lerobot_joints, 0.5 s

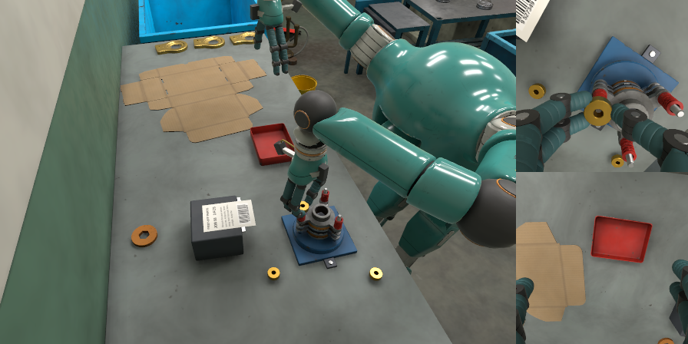R joints 150 87 -85 107 126 -109 -33, 400 -258 272, 0 0 -100, 0 100 0, 126, tips 0 -75 146, 12 74 147, -12 74 147. L joints 125 61 -75 103 -73 95 -90, 488 117 123, 1 1 -100, -94 -35 -2, 16, tips 0 16 145, 12 -17 146, -12 -18 146. Torso joints 386. Base. Camera 771 549 715, -27 -66 -70, -92 40 -1
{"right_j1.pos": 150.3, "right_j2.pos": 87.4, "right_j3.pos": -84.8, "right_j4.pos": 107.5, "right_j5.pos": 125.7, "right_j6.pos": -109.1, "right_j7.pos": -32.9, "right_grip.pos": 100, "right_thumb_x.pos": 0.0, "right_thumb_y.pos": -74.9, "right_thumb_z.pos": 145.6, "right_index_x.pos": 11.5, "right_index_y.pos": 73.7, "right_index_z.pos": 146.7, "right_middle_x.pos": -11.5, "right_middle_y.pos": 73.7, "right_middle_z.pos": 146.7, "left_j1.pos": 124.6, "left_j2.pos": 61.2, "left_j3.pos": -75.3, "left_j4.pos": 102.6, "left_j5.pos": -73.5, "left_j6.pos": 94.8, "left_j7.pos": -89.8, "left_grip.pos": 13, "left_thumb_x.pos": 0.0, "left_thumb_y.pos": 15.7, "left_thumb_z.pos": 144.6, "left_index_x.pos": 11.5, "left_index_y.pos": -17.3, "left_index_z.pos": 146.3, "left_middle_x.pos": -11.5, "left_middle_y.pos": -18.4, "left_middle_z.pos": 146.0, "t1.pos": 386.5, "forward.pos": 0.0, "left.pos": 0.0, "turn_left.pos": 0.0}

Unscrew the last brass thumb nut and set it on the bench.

{"right_j1.pos": 150.3, "right_j2.pos": 87.5, "right_j3.pos": -84.8, "right_j4.pos": 107.6, "right_j5.pos": 125.8, "right_j6.pos": -109.1, "right_j7.pos": -32.7, "right_grip.pos": 100, "right_thumb_x.pos": 0.0, "right_thumb_y.pos": -74.9, "right_thumb_z.pos": 145.6, "right_index_x.pos": 11.5, "right_index_y.pos": 73.6, "right_index_z.pos": 146.8, "right_middle_x.pos": -11.5, "right_middle_y.pos": 73.6, "right_middle_z.pos": 146.8, "left_j1.pos": 129.0, "left_j2.pos": 62.0, "left_j3.pos": -81.1, "left_j4.pos": 102.5, "left_j5.pos": -71.0, "left_j6.pos": 91.6, "left_j7.pos": -25.9, "left_grip.pos": 1, "left_thumb_x.pos": 0.0, "left_thumb_y.pos": -3.4, "left_thumb_z.pos": 135.3, "left_index_x.pos": 11.5, "left_index_y.pos": -1.6, "left_index_z.pos": 139.8, "left_middle_x.pos": -11.5, "left_middle_y.pos": -2.7, "left_middle_z.pos": 139.6, "t1.pos": 386.3, "forward.pos": -0.1, "left.pos": 0.0, "turn_left.pos": 0.0}
